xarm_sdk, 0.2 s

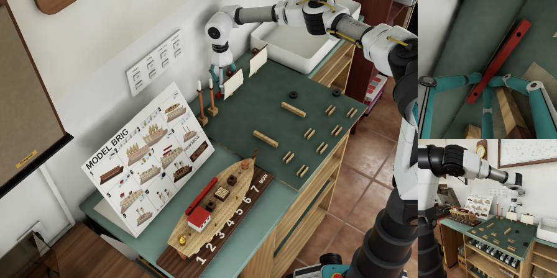R 514 -630 842, -5 4 -100, -80 60 6, 6, tips 0 -16 199, 2 4 199, -6 4 198. Base. Camera 458 686 2112, 7 -64 -76, -100 -4 -6
arm.set_servo_cartesian([514.0, -630.3, 842.5, 176.3, 0.2, -126.7])
arm.set_gripper_position(29)
arm.move_thumb(0.0, -15.7, 198.8)
arm.move_index(2.3, 4.3, 198.8)
arm.move_middle(-6.5, 4.1, 198.0)
base.move(0.0, 0.0, 0.0)

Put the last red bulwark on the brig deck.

arm.set_servo_cartesian([514.4, -631.0, 850.5, 176.3, 0.2, -126.7])
arm.set_gripper_position(12)
arm.move_thumb(0.0, -1.8, 194.4)
arm.move_index(-11.3, -7.7, 191.1)
arm.move_middle(7.6, -3.9, 192.0)
base.move(0.0, -0.2, 0.0)
